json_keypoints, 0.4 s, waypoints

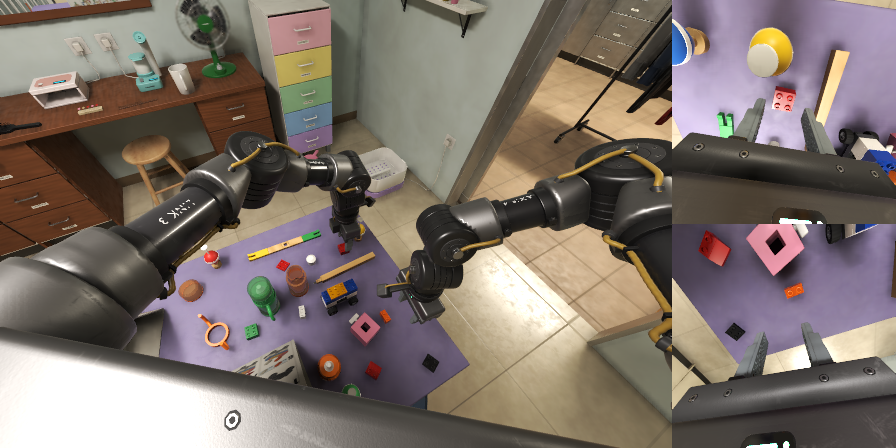R 372 -129 116, 0 1 -100, 87 49 0, 46. L 582 59 60, 0 0 -100, -87 -50 0, 49. Base. Camera 124 12 751, 60 10 -80, 16 -99 0
{"right": {"points": [371.7, -129.4, 235.7, 343.3, -144.9, 115.6, 400.6, -112.3, 115.9]}, "left": {"points": [582.1, 59.2, 179.7, 551.7, 42.2, 59.8, 611.5, 76.6, 59.6]}, "base": [0.0, 0.0, 0.000]}

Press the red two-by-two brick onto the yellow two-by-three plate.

{"right": {"points": [351.3, -167.6, 219.2, 322.5, -182.7, 99.0, 380.6, -151.6, 99.3]}, "left": {"points": [582.0, 59.6, 179.9, 551.7, 42.5, 60.0, 611.5, 76.8, 59.8]}, "base": [0.0, 0.0, -0.001]}
